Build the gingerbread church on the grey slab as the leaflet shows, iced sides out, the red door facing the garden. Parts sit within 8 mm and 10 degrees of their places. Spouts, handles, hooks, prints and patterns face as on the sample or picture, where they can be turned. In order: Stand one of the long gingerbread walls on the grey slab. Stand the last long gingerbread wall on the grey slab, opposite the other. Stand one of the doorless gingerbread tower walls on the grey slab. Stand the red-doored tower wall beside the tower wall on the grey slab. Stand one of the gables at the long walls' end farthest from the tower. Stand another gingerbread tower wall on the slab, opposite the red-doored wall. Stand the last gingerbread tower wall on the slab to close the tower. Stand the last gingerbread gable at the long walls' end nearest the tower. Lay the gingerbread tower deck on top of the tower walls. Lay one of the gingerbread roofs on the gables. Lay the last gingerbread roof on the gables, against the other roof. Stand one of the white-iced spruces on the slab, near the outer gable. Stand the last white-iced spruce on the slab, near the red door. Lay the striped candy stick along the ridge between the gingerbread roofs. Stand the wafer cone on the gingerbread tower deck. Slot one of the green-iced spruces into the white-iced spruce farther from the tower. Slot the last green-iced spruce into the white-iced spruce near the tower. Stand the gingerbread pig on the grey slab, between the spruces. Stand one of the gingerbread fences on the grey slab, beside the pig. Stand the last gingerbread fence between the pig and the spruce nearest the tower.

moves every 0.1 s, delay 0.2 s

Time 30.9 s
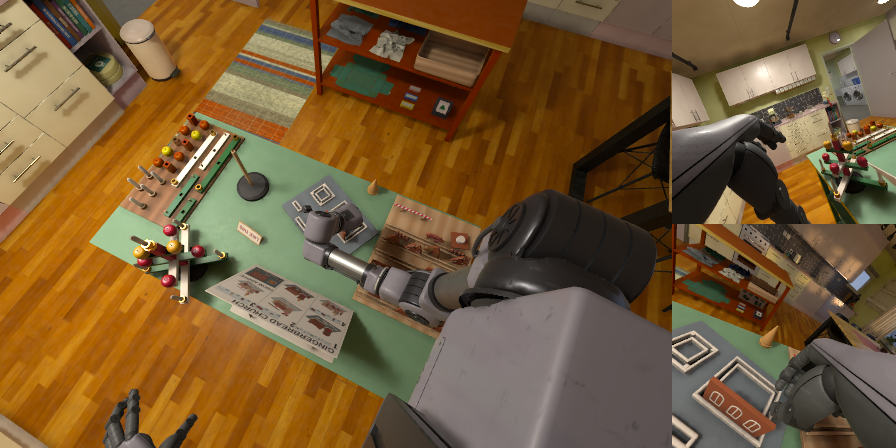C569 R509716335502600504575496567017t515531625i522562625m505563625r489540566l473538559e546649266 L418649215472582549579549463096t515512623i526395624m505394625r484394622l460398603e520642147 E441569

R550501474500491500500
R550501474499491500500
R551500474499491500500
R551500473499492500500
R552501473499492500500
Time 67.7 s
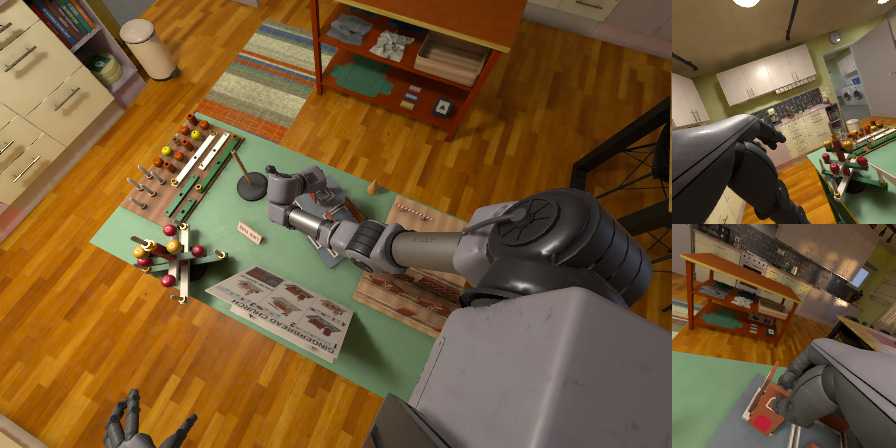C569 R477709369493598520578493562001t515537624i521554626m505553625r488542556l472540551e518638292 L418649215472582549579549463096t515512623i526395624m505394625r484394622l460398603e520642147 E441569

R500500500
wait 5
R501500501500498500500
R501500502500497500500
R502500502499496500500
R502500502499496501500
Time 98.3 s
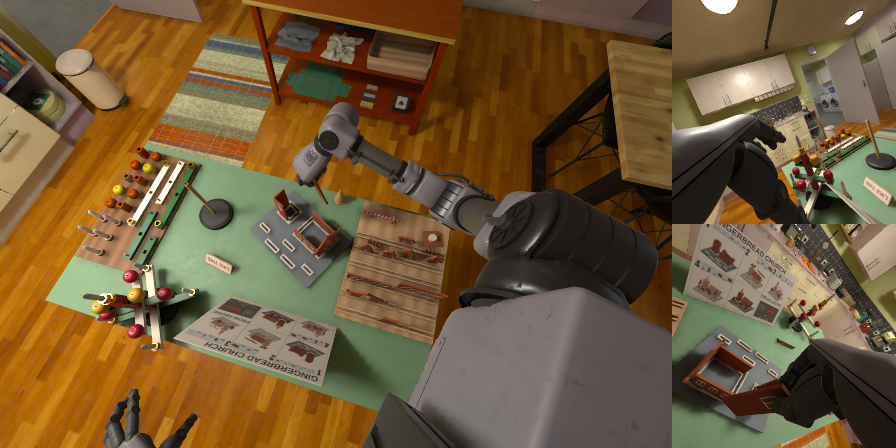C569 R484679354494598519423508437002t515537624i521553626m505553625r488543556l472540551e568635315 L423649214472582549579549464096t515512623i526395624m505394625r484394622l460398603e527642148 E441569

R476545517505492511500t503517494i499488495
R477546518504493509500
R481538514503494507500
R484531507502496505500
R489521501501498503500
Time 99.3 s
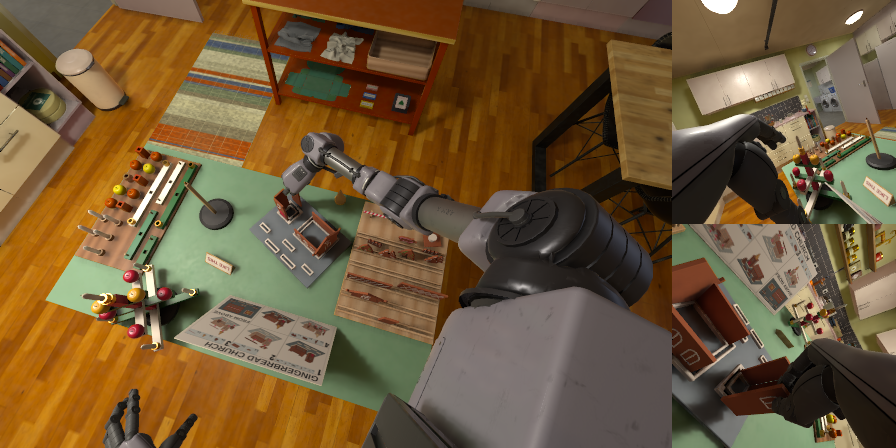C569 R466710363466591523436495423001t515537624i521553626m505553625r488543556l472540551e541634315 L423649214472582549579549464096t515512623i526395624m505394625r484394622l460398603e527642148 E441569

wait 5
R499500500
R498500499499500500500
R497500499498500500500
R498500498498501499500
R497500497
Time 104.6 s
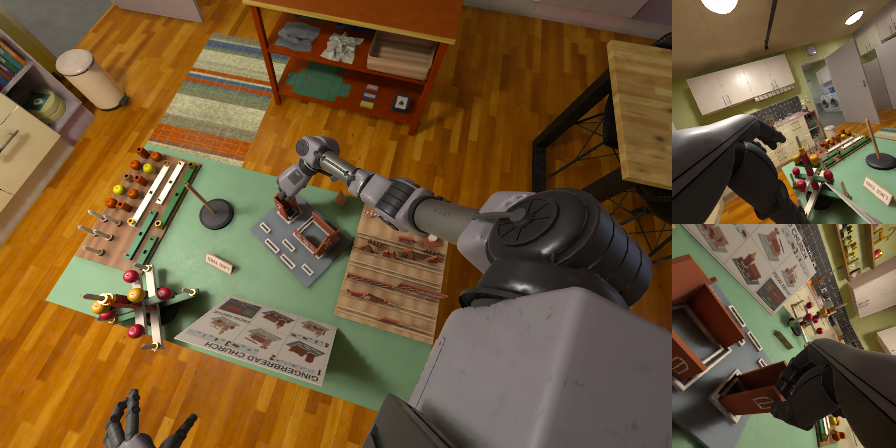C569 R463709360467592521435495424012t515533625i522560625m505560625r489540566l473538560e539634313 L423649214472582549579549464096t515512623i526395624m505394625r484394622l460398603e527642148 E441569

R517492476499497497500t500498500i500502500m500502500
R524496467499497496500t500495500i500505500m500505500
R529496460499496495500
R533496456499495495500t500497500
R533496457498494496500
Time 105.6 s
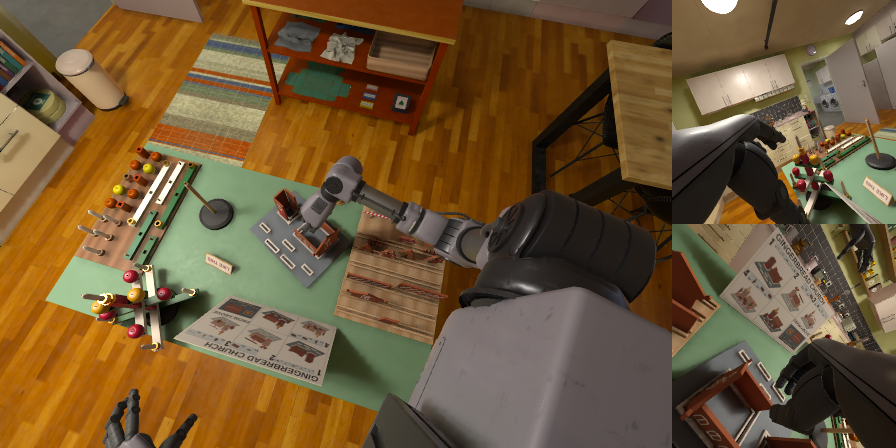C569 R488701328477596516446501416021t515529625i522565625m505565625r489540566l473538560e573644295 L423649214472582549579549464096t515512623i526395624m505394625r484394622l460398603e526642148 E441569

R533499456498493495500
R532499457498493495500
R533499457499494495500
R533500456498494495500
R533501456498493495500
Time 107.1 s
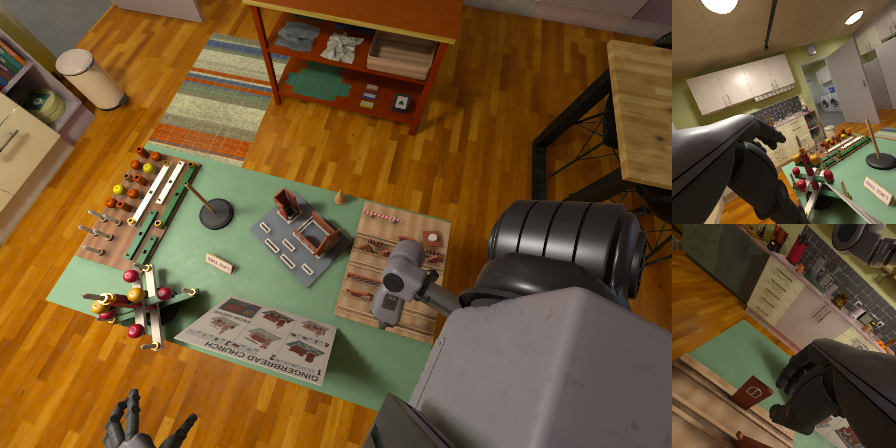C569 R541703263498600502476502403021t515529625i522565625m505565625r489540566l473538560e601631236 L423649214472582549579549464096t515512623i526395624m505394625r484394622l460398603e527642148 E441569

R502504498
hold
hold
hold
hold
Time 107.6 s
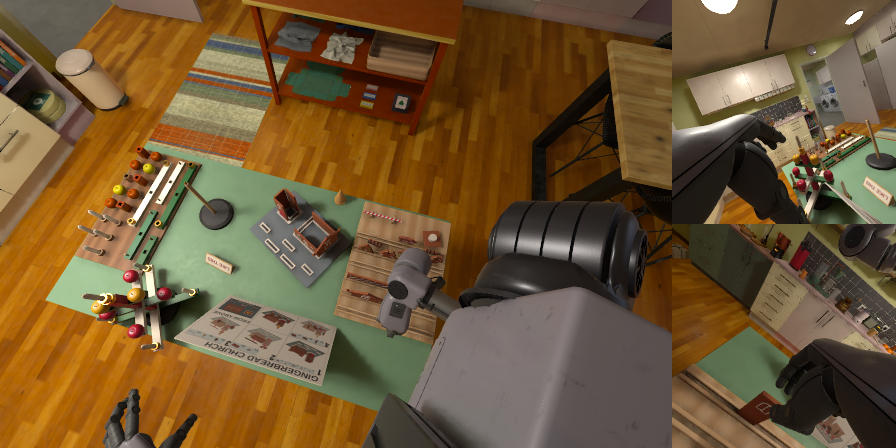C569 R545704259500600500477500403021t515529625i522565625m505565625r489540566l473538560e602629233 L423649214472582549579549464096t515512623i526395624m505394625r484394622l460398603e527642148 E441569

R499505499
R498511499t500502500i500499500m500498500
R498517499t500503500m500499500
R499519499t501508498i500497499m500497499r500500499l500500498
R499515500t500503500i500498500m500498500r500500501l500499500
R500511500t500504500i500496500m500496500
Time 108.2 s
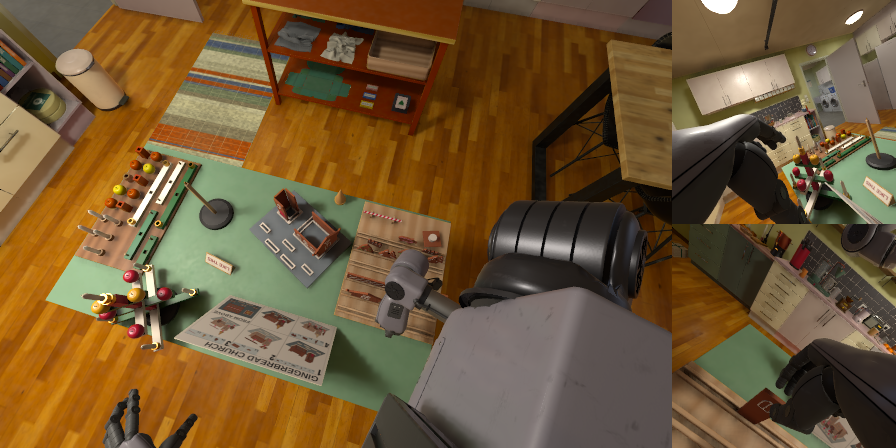C569 R544709259500600500477500403019t515530625i522564625m505564625r489540566l473538560e601630234 L423649214472582549579549464096t515512623i526395624m505394625r484394622l460398603e527642148 E441569

Rm500496501r500500501l500500501
Rt500503500i500496500m500495500
R500500500t500504500i500496500m500495500
Rt500504500i500496500m500495500
Rt500504500i500496500m500495500
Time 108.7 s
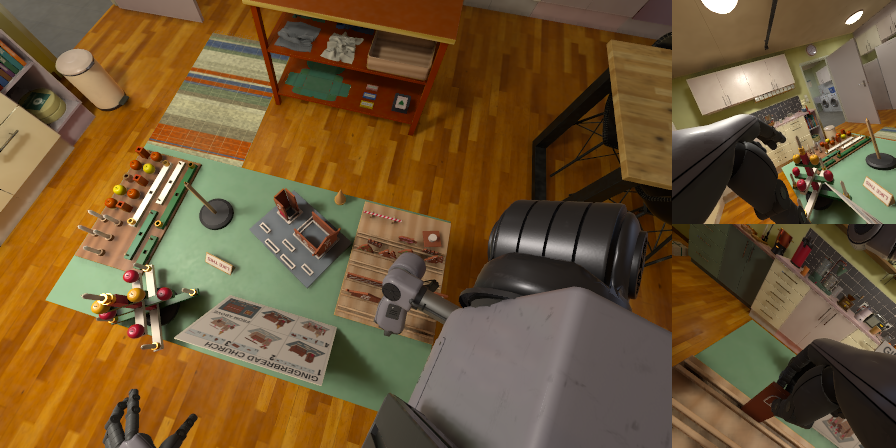C569 R544713259500600500477500403008t515536624i522560625m505558625r489540566l473537560e600631235 L423649214472582549579549464096t515512623i526395624m505394625r484394622l460398603e527642148 E441569

Rt500499500i500496500m500500499
R500497500t500505498i500499499m500497498r500500499
R500493500t501513495i500497498m500495497r500500497l500500498
R500486500t502519493i500494497m500492496
R500482500499501499500m500492496r500500497l500500497
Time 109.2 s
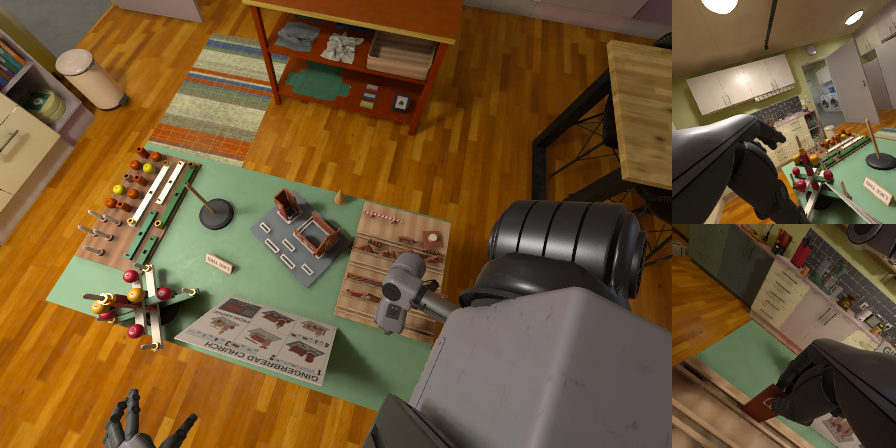C569 R544713259500600500477500403004t515537625i521556625m505555625r489540566l473538560e600631235 L423649214472582549579549464096t515512623i526395624m505394625r484394622l460398603e527642148 E441569

R503483499499502497500t502516494i499492497r500500497
R507487498499503494500m500491496r500500497l500500498
R510489498498505489500r500500497l500500498
R511490500498507486500
R509490504500510485500m500492496r500501497l500500498
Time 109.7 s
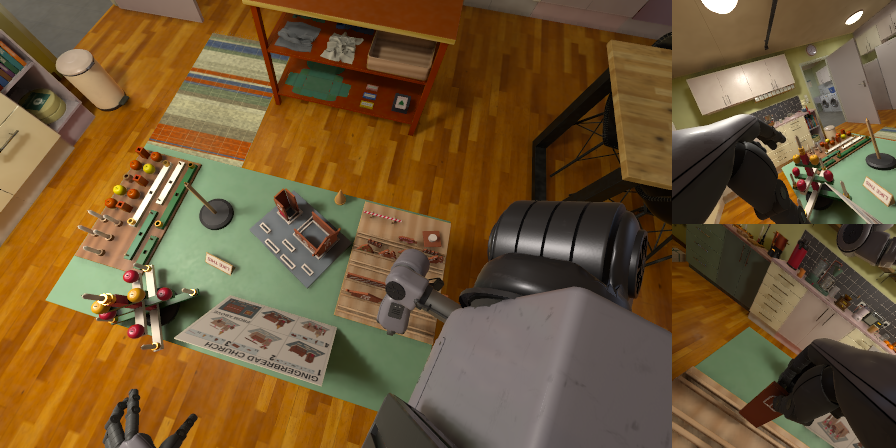C569 R546705258504600499475500403002t515540624i521557625m505555625r489540561l473538556e601629233 L423649214472582549579549464096t515512623i526395624m505394625r484394622l460398603e527642148 E441569

R505489508502512485500
R496488514504513487500r500501498l500501498
R487487520506514490500
R479487524508515493500r500501498l500501498
R472487528509516495500
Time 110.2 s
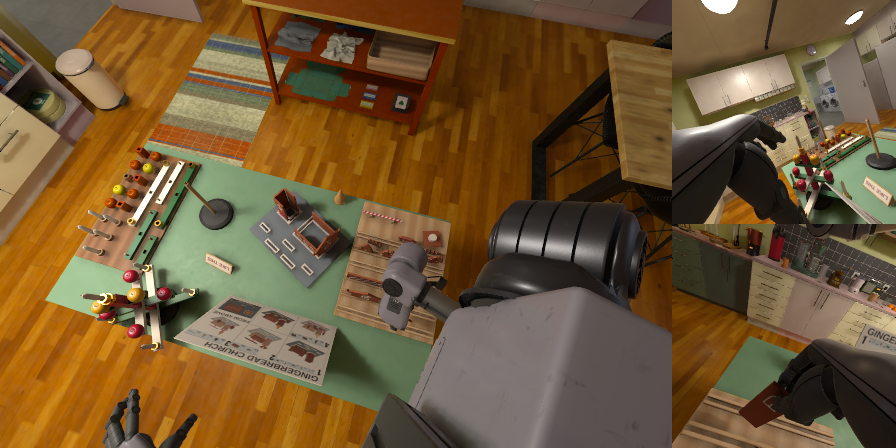C569 R550699261528596498458510410002t515539624i521557625m505555625r488541557l473538554e599631234 L423649214472582549579549464096t515512623i526395624m505394625r484394622l460398603e527642148 E441569

R467488528509517498500
R464489530510518500500r500501500l500501499
R463491528509518502500
R462492527508518503500
R462492527507518504500
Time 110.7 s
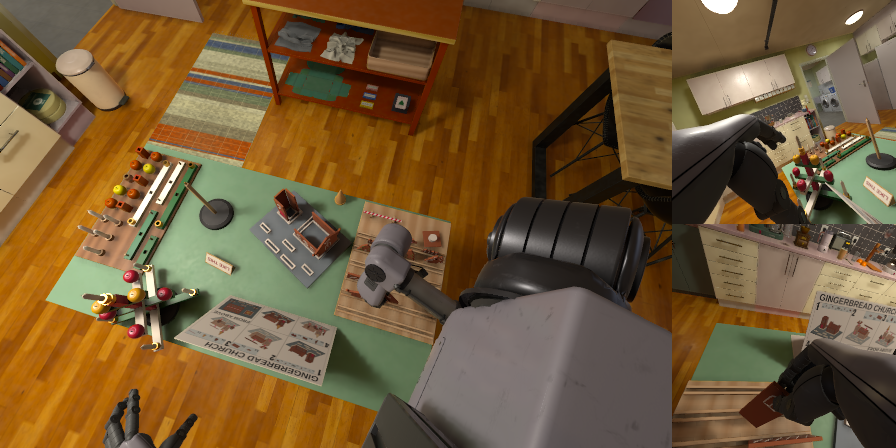C569 R535693275535594502435526429002t515539624i521557625m505555625r488542556l473539551e589638239 L423649214471582549579549464096t515512623i526395624m505394625r484394622l460398603e527642148 E441569

R461491527507518504500
R462490528507518505500
R463489528506519505500
R467489529505519505500
R468487531505519505500
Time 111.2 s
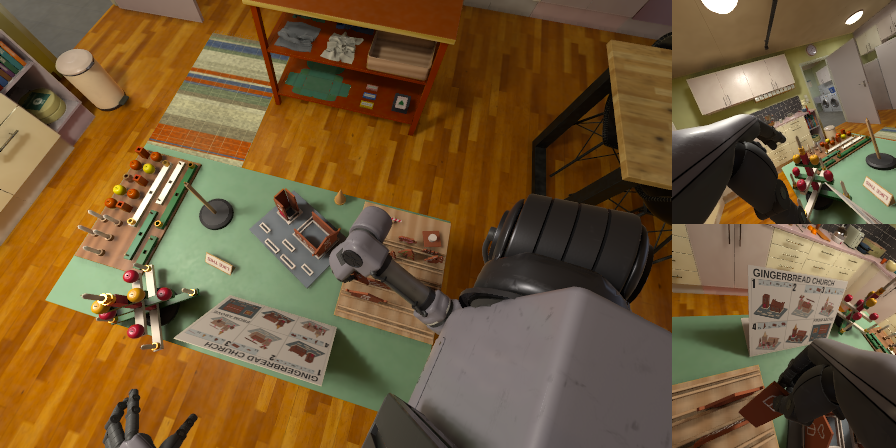C569 R514688289530595503414529458002t515539624i521557625m505555625r488543556l472540551e576645246 L423649214471582549579549464096t515512623i526395624m505394625r484394622l460398603e527642148 E441569

R470487531505518505500
R472487531505519506500
R475488530505519506500
R476490531504518505500
R476491533504519505500
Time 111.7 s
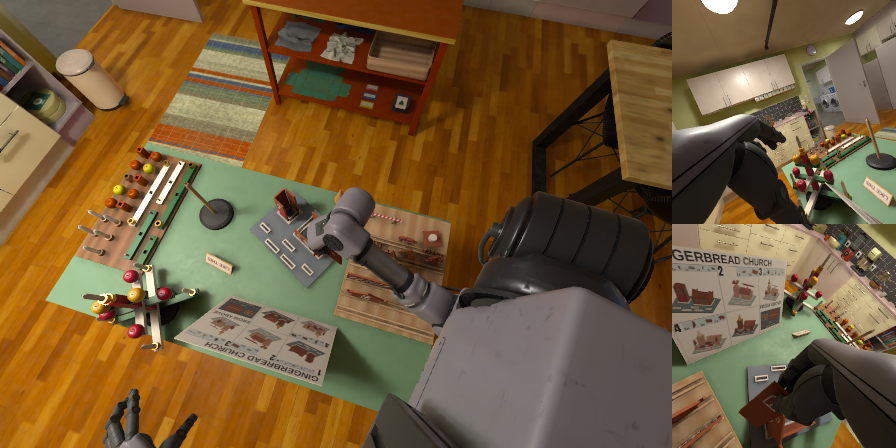C569 R497682305522597502403522492002t515539624i521557625m505555625r488543556l472540551e567648256 L423649214471582549579549464096t515512623i526395624m505394625r484394622l460398603e527642148 E441569

R477493533504519505500
R478497533503519506500
R478502534503519506500
R478508536503519506500
R478515535503518506500
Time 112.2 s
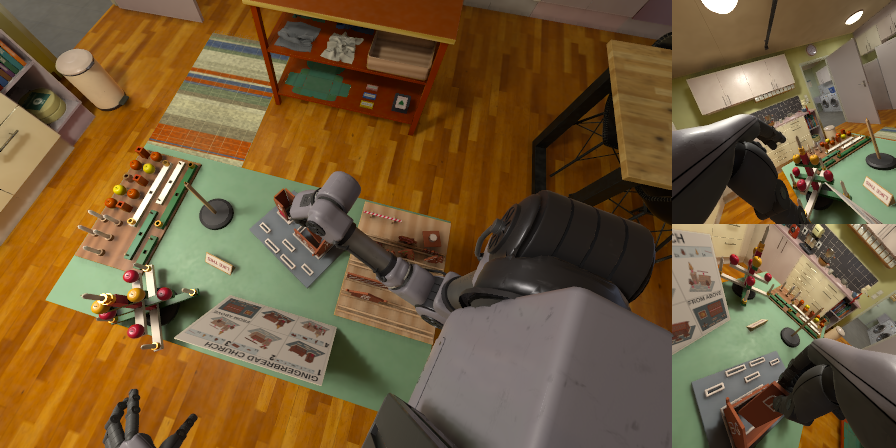C569 R484678322514599502405513527002t515539624i521557625m505555625r488543556l472540551e559649266 L423649214472582549579549464096t515512623i526395624m505394625r484394622l460398603e527642148 E441569

R478525536502517506500
R479534534502516506500
R481543529502513507500
R485547522502510507500
R490542515502506505500
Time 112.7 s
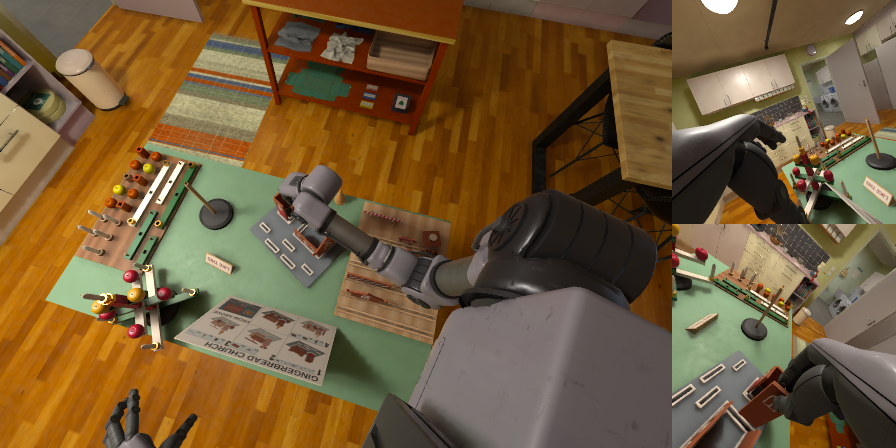C569 R472688341504600502418502557002t515539624i521557625m505555625r488543556l472540551e552649276 L423649214472582549579549464096t515512623i526395624m505394625r484394622l460398603e527642148 E441569

R492534510502503504500
R494523506
R497514504501501501500
R499506502
hold
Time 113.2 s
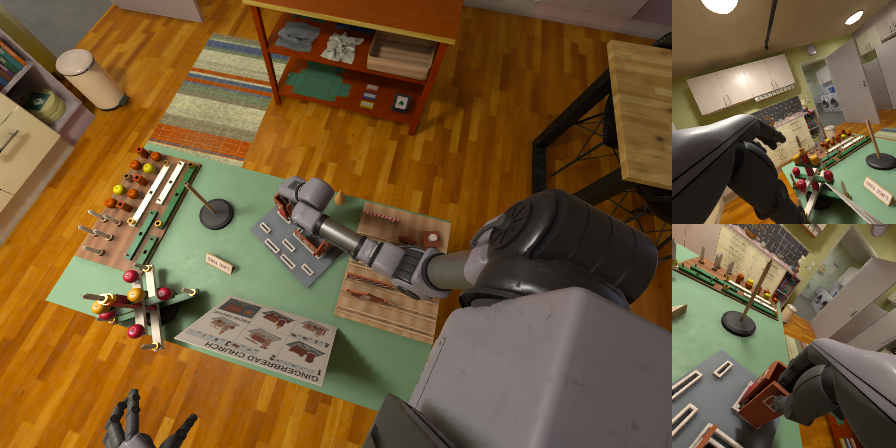C569 R466707348496600504424494565002t515539624i521557625m505555625r488543556l472540551e548648279 L423649214472582549579549464096t515512623i526395624m505394625r484394622l460398603e527642148 E441569

hold
hold
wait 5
R499500500500498500500
R498500500500496500500
R498500501500496499500
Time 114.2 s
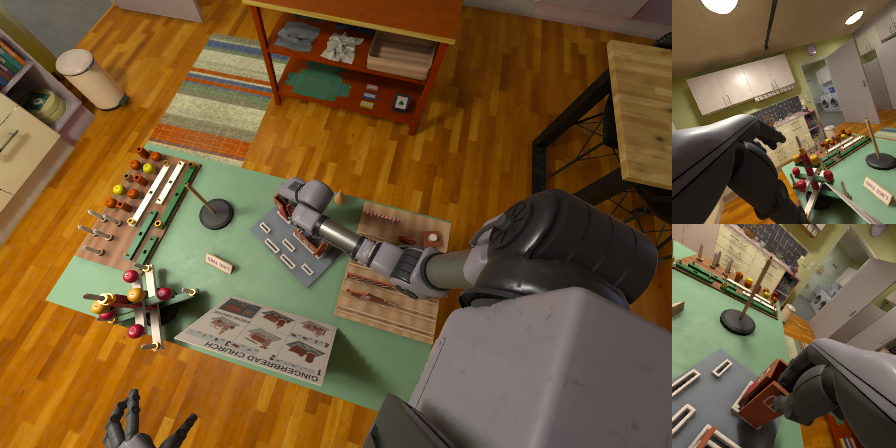C569 R465708349495600504424494565002t515539624i521557625m505555625r488543556l472540551e547648280 L423649214472582549579549464096t515512623i526395624m505394625r484394622l460398603e527642148 E441569

R499500501500496499500
R498500502
R496500503
R495501504
R495501504
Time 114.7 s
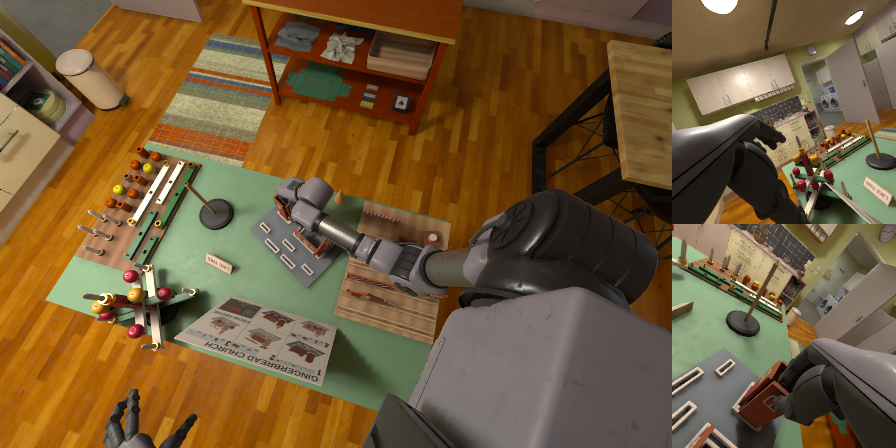C569 R465709349496600504420494560002t515539624i521557625m505555625r488543556l472540551e546648281 L423649214472582549579549464096t515512623i526395624m505394625r484394622l460398603e527642148 E441569

R497502503
R499502502
R500503501
R500503500
R500504499
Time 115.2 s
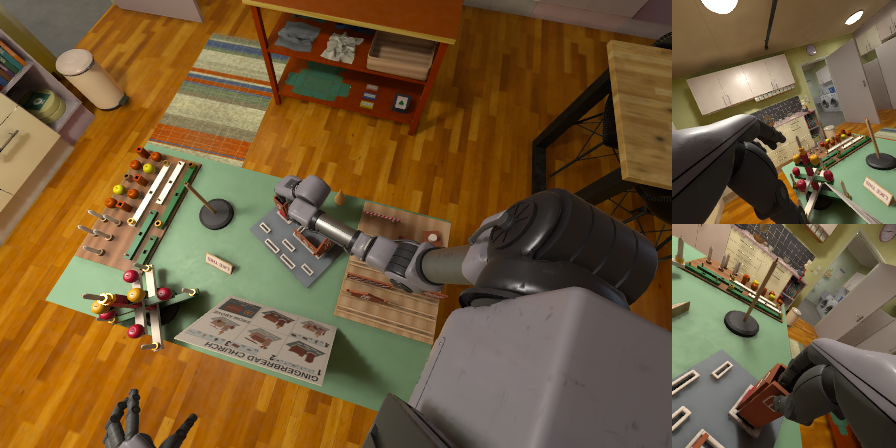C569 R463709351496600504420494560002t515539624i521557625m505555625r488543556l472540551e544647283 L423649214472582549579549464096t515512623i526395624m505394625r484394622l460398603e527642148 E441569

R500505499
R500504500
R499503501
hold
R500501500
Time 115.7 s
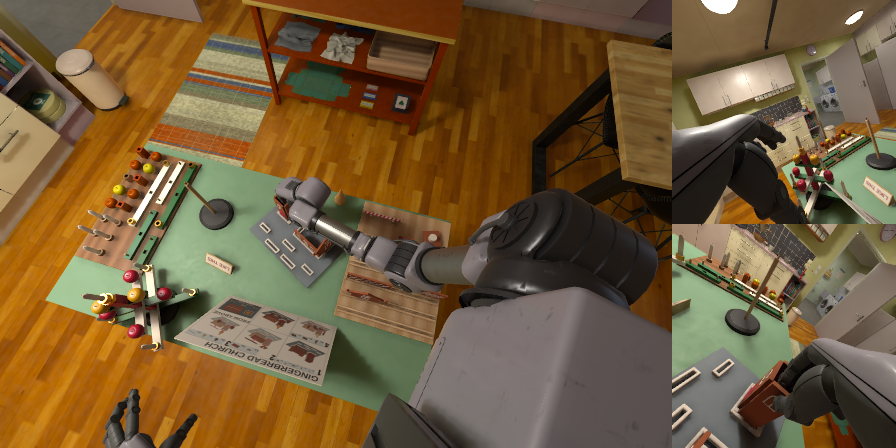C569 R463711351496600504420494560002t515539624i521557625m505555625r488543556l472540551e544647283 L423649214472582549579549464096t515512623i526395624m505394625r484394622l460398603e527642148 E441569

Rt502515495i499491497m500492497l500501500
hold
hold
hold
R500502500
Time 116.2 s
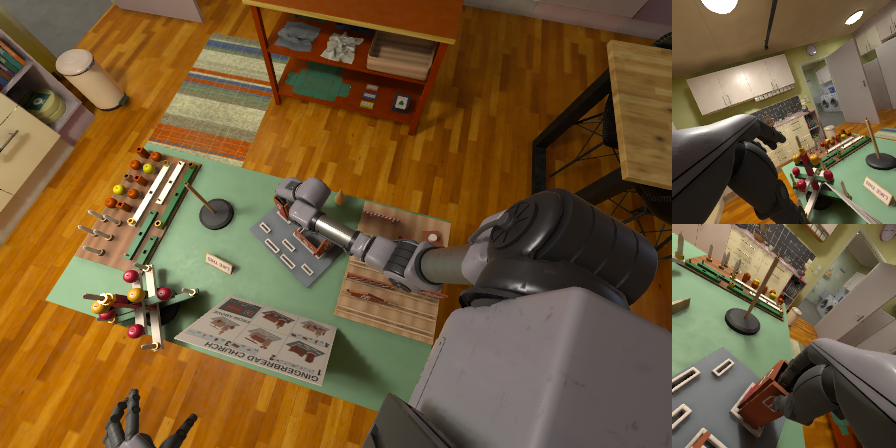C569 R463712351496600504420494560002t515539624i521556625m505555626r488543556l472540551e543647283 L423649214472582549579549464096t515512623i526395624m505394625r484394622l460398603e527642148 E441569

R500503500
R500503500
R500502500
R500502500
Rt501512496i499493497m500494497
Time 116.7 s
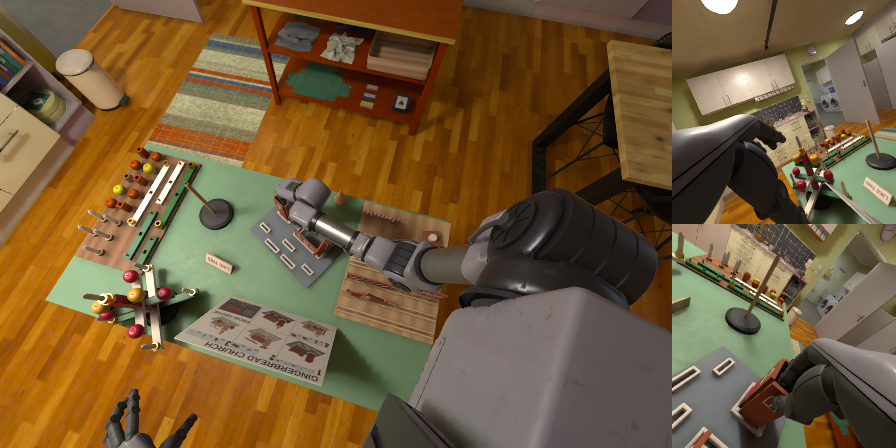C569 R463713351496600504420494560002t515539624i521556625m505555626r488543556l472541551e543647283 L423649214472582549579549464096t515512623i526395624m505394625r484394622l460398603e527642148 E441569

Rt500504499i500498499m500498499
Rt500499500i500501500m500501500
hold
Rt500499500i500501500m500501500
Rt500499500i500501500m500501500
Rt500497500i500503500m500503500
Rt500497500
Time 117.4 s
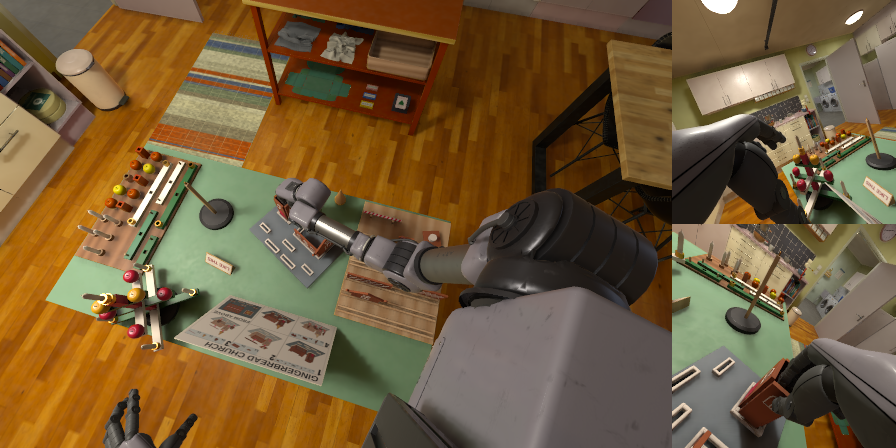C569 R463713351496600504420494560005t515537625i521558625m505556626r488543556l472541551e543647283 L423649214472582549579549464096t515512623i526395624m505394625r484394622l460398603e527642148 E441569

Rm500503500r500499502l500499502
Rr500499505l501498505
Ri500499500r500499505l501497506
Rr500499505l500498505
Rr500499505l500499503
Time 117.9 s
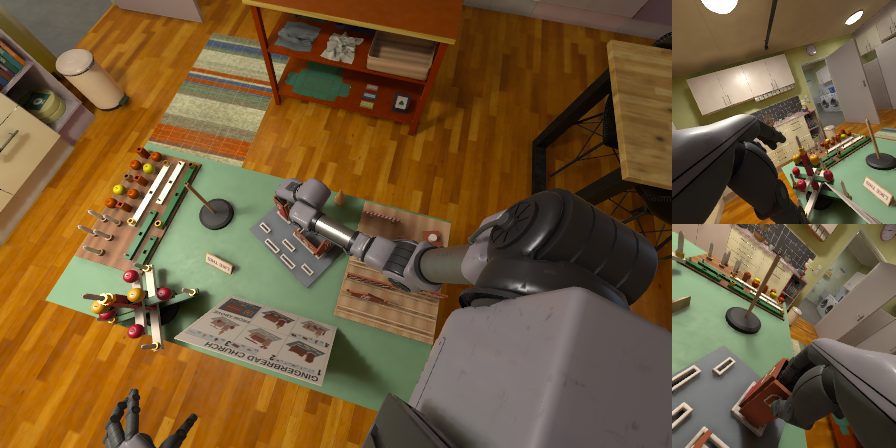C569 R463714351496600504420494560011t515534625i522561625m505560626r488542559l473539554e543647283 L423649214472582549579549464096t515512623i526395624m505394625r484394622l460398603e527642148 E441569

Rr500499504l500500502
R500499500r500499503
R500496500l500500501
R500492500
R500486500
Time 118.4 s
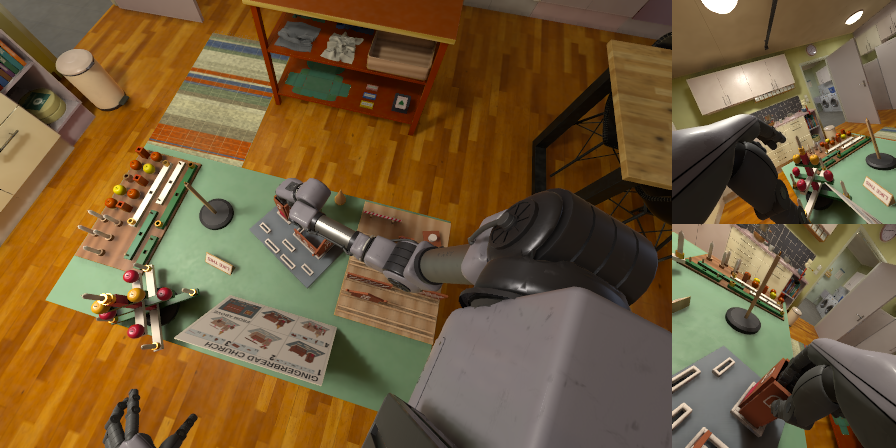C569 R463713351496600504420494560011t515534624i522560625m505560626r489540566l473537559e543647283 L423649214472582549579549464096t515512623i526395624m505394625r484394622l460398603e527642148 E441569

R500482500
R502481498500498500500
R504483494500496500500
R508488488500492499500
R511494483500488499500t500498500i500502500m500501499
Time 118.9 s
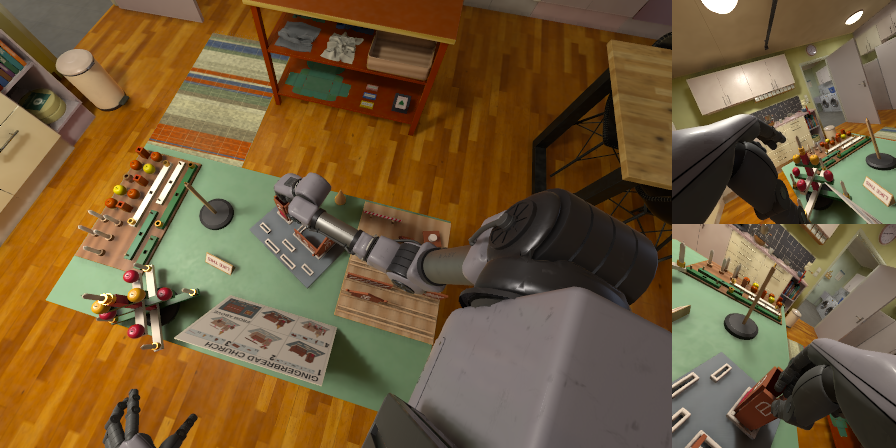C569 R463705351496600504419494559011t515534624i522560625m505560626r489540566l473537559e545647282 L423649214472582549579549464096t515512623i526395624m505394625r484394622l460398603e527642148 E441569

R516498478500484499500t500495500i500505500m500504499
R519499475500481499500t500495500m500505500
R520499473500480499500
R521498472499479499500
R522498472499480499500
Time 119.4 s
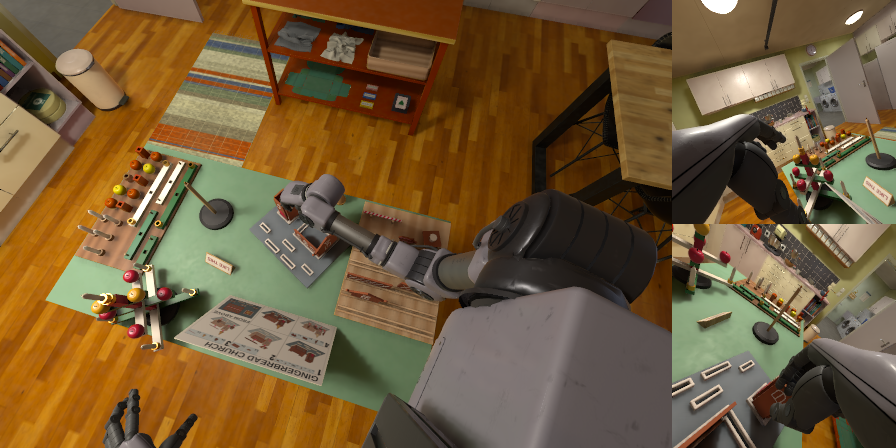C569 R471702340497600504407495536020t515530625i522564625m505564625r489540566l473537559e555649279 L423649214472582549579549464096t515512623i526395624m505394625r484394622l460398603e527642148 E441569

R523498473499480499500
R522500473499480499500
R522501473499479498500
R521501473500480499500
R521501474500480499500
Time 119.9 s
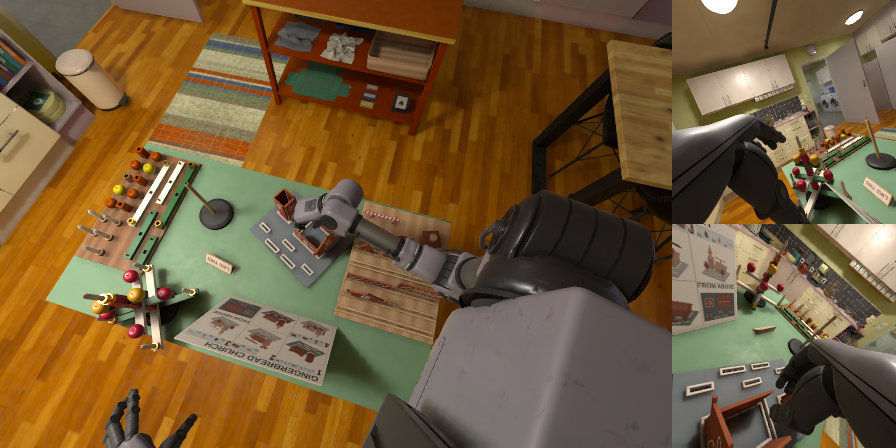C569 R483702326497600503400497500021t515529624i522564625m505565625r489540566l473537559e570648277 L423649214472582549579549464096t515512623i526395624m505394625r484394622l460398603e527642148 E441569

R523501473499480499500
R523501473499480499500
R524501473499480499500
R525502473499480499500
R524502474499480499500
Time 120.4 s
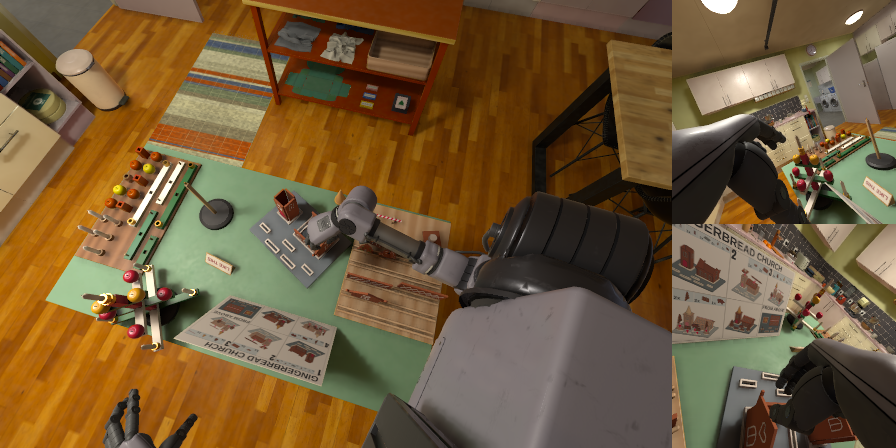C569 R494702311498600502407499464021t515529624i522564625m505565625r489540566l473537559e581646275 L423649214472582549579549464096t515512623i526395624m505394625r484394622l460398603e527642148 E441569

R524502473499480499500
R525502473500480499500
R525502473500480499500
R525502473499480499500
R525502474499480499500
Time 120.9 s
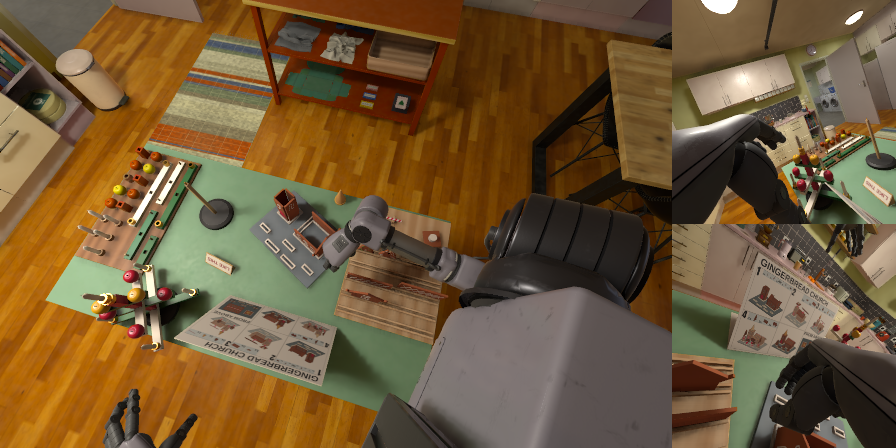C569 R508703298499600502426500433021t515529624i522564625m505565625r489540566l473537559e589644271 L423649214472582549579549464096t515512623i526395624m505394625r484394622l460398603e527642148 E441569

R525503476499480499500
R524504476499480499500
R523505477499481499500
R520505479499482499500
R517506484500484499500
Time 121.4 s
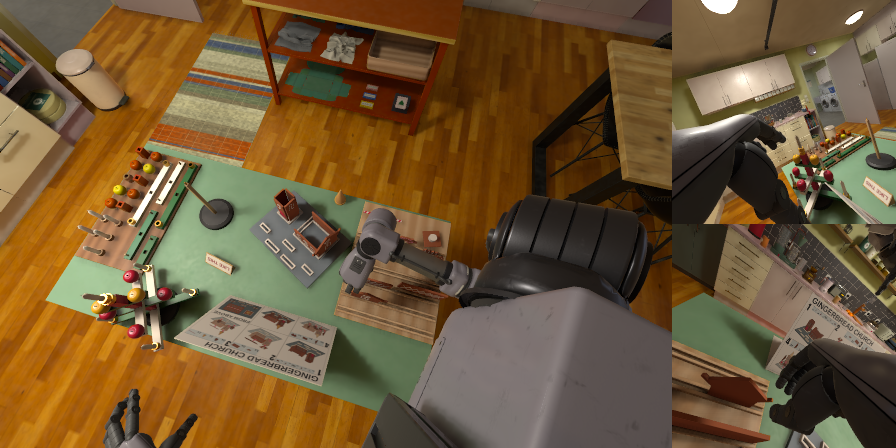C569 R521704284499600501455500411021t515529624i522564625m505565625r489540566l473537559e594642263 L423649214472582549579549464096t515512623i526395624m505394625r484394622l460398603e527642148 E441569

R512507487500487499500
R508508492499492499500
R504507496499496500500
R501504499
hold
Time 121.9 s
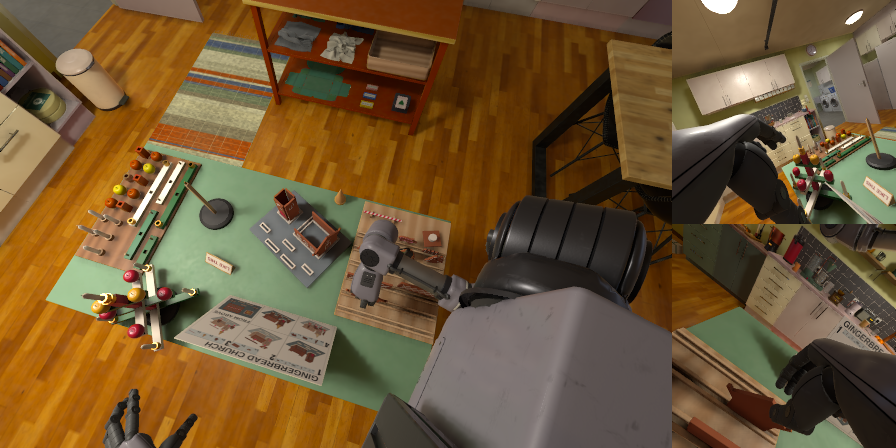C569 R528708277500600500476500403021t515529624i522565625m505565625r489540566l473537559e592642255 L423649214472582549579549464096t515512623i526395624m505394625r484394622l460398603e527642148 E441569

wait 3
R500500500
hold
hold
R500506500
R500511499t500502500i500499500m500498500
R500516499t500504499m500498499
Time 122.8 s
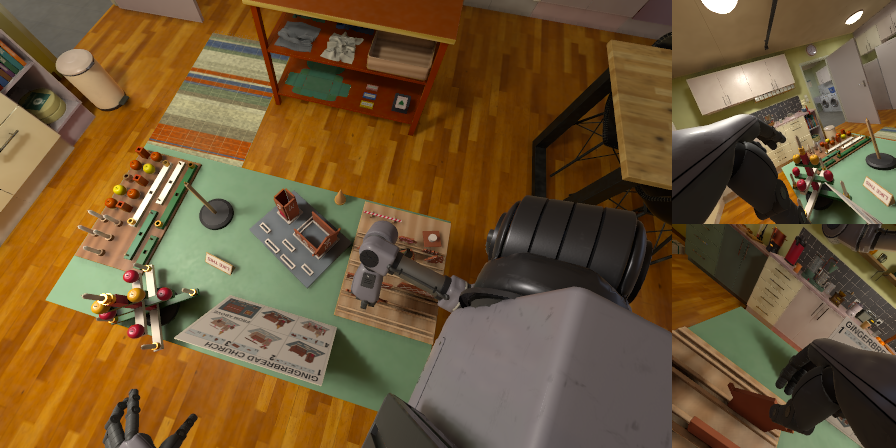C569 R528709277500600500476500403021t515529624i522565625m505565625r489540566l473537559e592642255 L423649214472582549579549464096t515512623i526395624m505394625r484394622l460398603e527642148 E441569

R500518500501499500500t501509498i500497499m500496498r500500498l500500499
R500517500t500503500i500498500m500497500r500500501l500500501
R500511500t500502501i500496501m500497501r500500501
R501505500t500501501i500497501m500497501r500500501l500500501
Rt500503500i500495500m500495500
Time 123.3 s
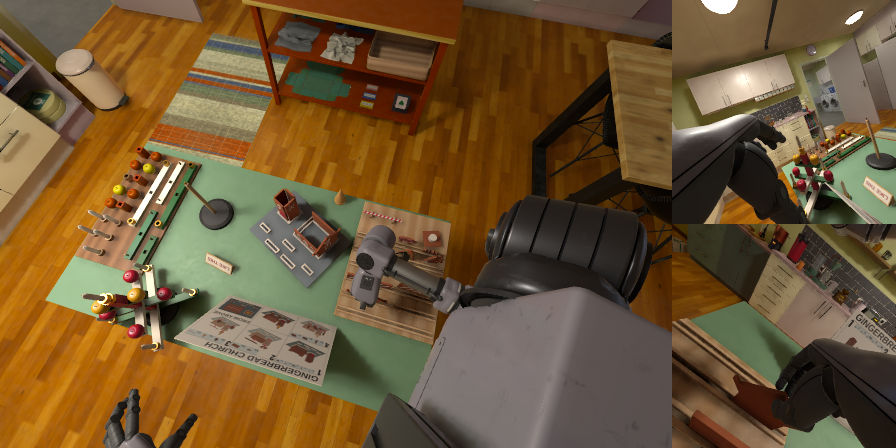C569 R528717277500600500477500403012t515535623i522562625m505561624r489540565l473537559e589643255 L423649214472582549579549464096t515512623i526395624m505394625r484394622l460398603e527642148 E441569

R500500500t500505500i499493500m500495500
Rm500495500
Rt500501500i499493499m500495500
Rt500505498i500496498m500498499l500500499
R500497500t501512495i500494497m500496497r500500498l500500498
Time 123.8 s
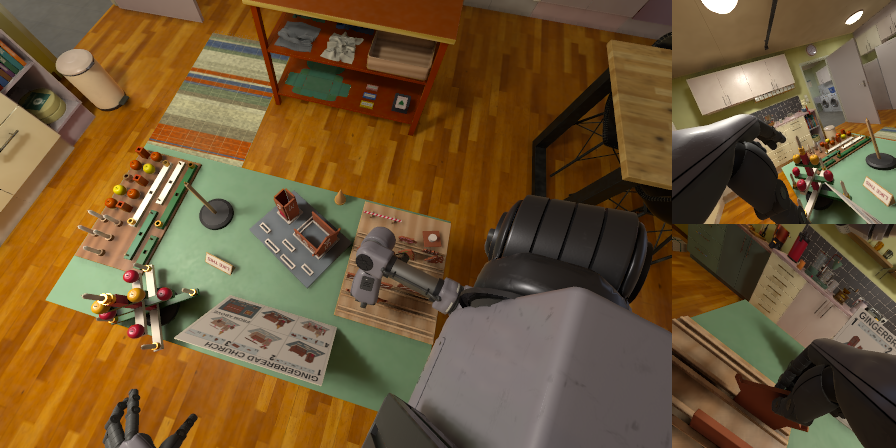C569 R528718277500600500477500403004t515537625i521556626m505556626r489540566l473537560e589643255 L423649214472582549579549464096t515512623i526395624m505394625r484394622l460398603e527642148 E441569

R500493500t502520493i499493497m500495496r500500497l500500497
R500486500i499491497m500493496r500500497
R499481500499501499500t502517494r500500497l500500497
R496476501499504498500i499489496r500500497
R493472502500508497500r500500497l500500498
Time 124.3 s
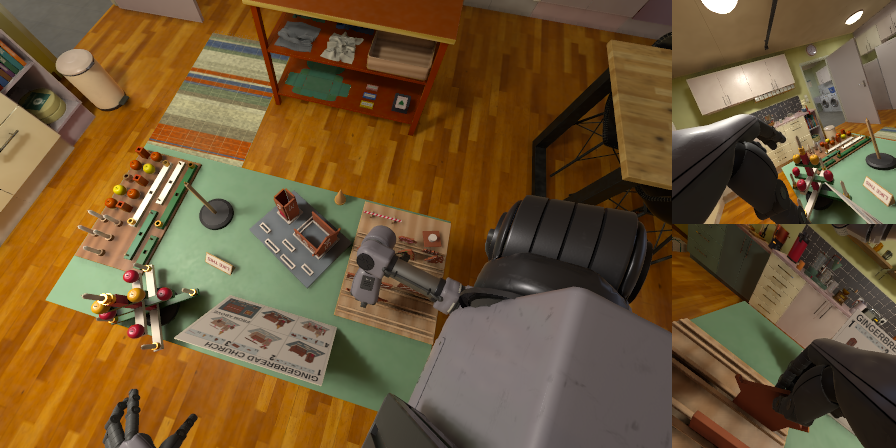C569 R528715277500600501477500403002t515539624i521556626m505555625r489540563l473537557e590642254 L423649214472582549579549464096t515512623i526395624m505394625r484394622l460398603e527642148 E441569

R488469503501512496500r500500497l500500498
R483468504500516496500
R477472508501519496500i499490496r500501497l500501498
R475478512501519496500
R470483514501519498500
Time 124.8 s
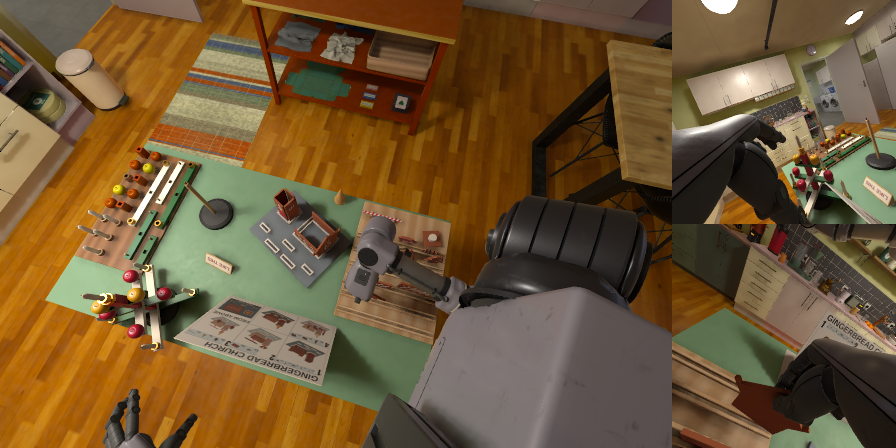C569 R523700278505600500461502408002t515539624i521555626m505555625r489540559l473537554e590642254 L423649214472582549579549464096t515512623i526395624m505394625r484394622l460398603e527642148 E441569

R468486517502520499500r500501499l500501499
R468488520503520499500
R469488522503520500500
R472487523503519500500r500501499l500501499
R475485523504519500500
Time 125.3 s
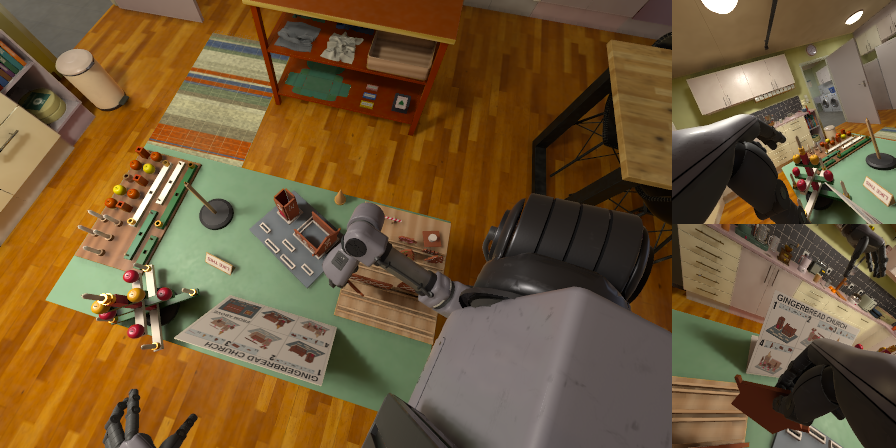C569 R508691286510600501431507428002t515539624i521555626m505555625r488542556l473539552e580646256 L423649214471582549579549464096t515512623i526395624m505394625r484394622l460398603e527642148 E441569

R477484523504519501500
R479483523503520501500
R482484524503520501500
R484485524503519502500
R484487524503520502500
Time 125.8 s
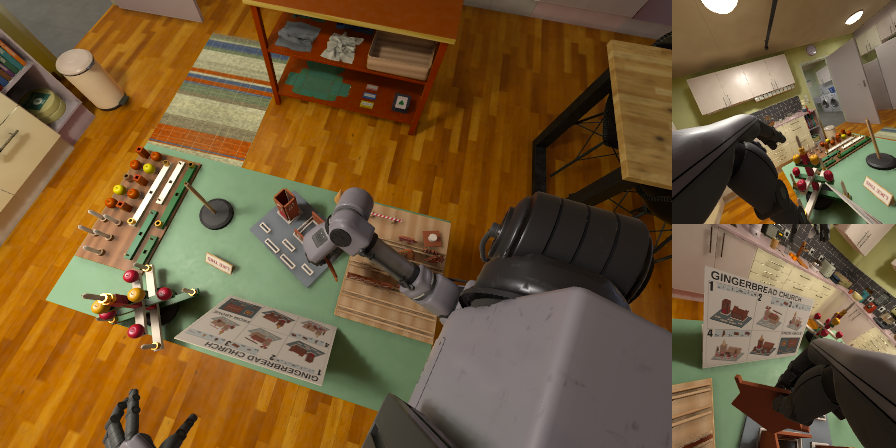C569 R495683298509600502410510457002t515539624i521555626m505555625r488543555l472540551e571648260 L423649214472582549579549464096t515512623i526395624m505394625r484394622l460398603e527642148 E441569

R486490524503519501500
R487494524502520501500
R488497525502520501500
R490502524502519501500
R490505523502519501500
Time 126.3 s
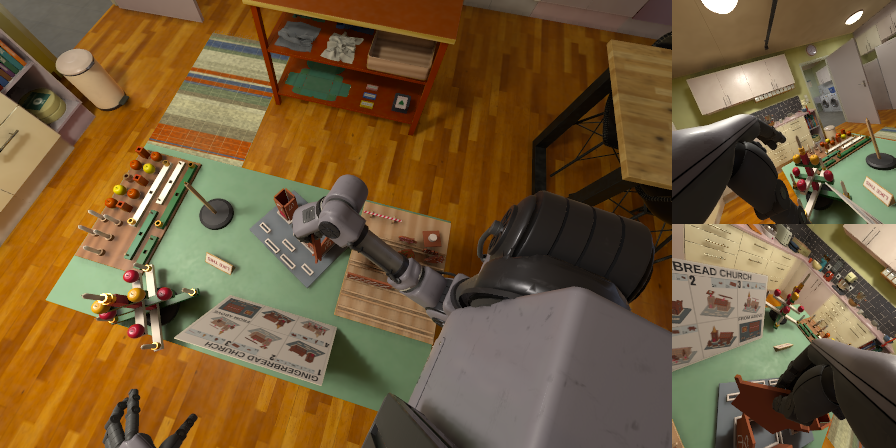C569 R487677311508600503401508492002t515539624i521555626m505555625r488543555l472540551e565649264 L423649214471582549579549464096t515512623i526395624m505394625r484394622l460398603e527642148 E441569

R490508524502520501500
R489510525502520502500
R488510526503519504500
R486510528504519506500
R483511528504517507500
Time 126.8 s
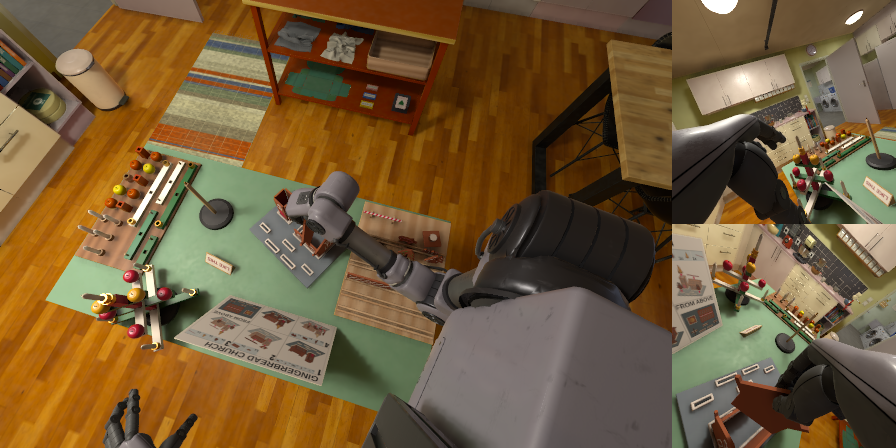C569 R481680323507600503404506527002t515539624i521555626m505555625r488543555l472540551e560649267 L423649214472582549579549464096t515512623i526395624m505394625r484394622l460398603e527642148 E441569

R481516528503516507500
R483525525502513506500
R485535524501511505500
R490543520500509503500
R494548516499508502500
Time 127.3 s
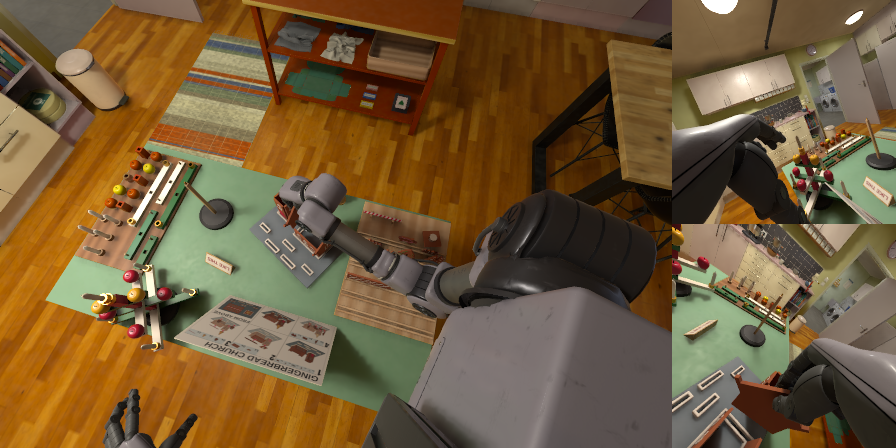C569 R472688338497600506416495555002t515539624i521555626m505555625r488543555l472540551e555649271 L423649214471582549579549464096t515512623i526395624m505394625r484394622l460398603e527642148 E441569

R499545510499505501500
R503536504499503500500
R505524501
R504514499500501500500
R503506498
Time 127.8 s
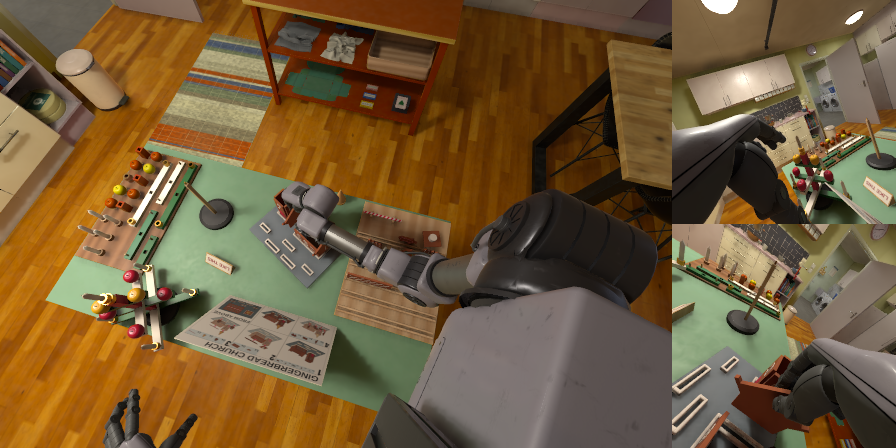C569 R469709345495600505424493564002t515539624i521555626m505555625r488543555l472540551e551649276 L423649214472582549579549464096t515512623i526395624m505394625r484394622l460398603e527642148 E441569

hold
R500500500
hold
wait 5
R500500499499500500500
R501500498
